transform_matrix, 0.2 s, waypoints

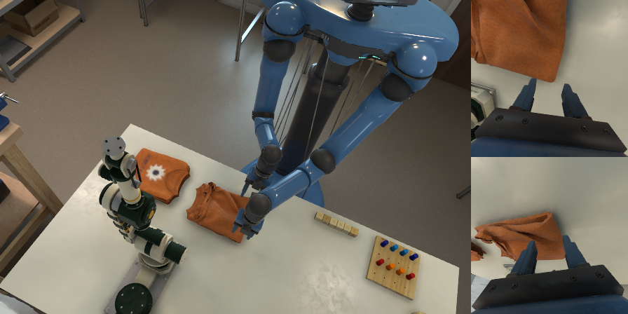R 457 -132 861, 39 -11 -91, 0 99 -12, 52. L 611 -110 862, 11 -12 -99, 0 99 -12, 51. Base. Camera 1089 -78 2103, -53 -12 -84, -36 93 9
right matrix: -0.920 0.004 0.393 0.457 -0.044 0.993 -0.112 -0.132 -0.390 -0.120 -0.913 0.861; gripper: 0.052
left matrix: -0.994 0.001 0.105 0.611 -0.011 0.993 -0.118 -0.110 -0.104 -0.119 -0.987 0.862; gripper: 0.051
base: 0.000 0.000 0.000

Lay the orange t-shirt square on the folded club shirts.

right matrix: -0.921 0.002 0.389 0.458 -0.044 0.993 -0.110 -0.129 -0.386 -0.118 -0.915 0.861
left matrix: -0.994 0.002 0.107 0.611 -0.011 0.993 -0.120 -0.111 -0.107 -0.120 -0.987 0.861
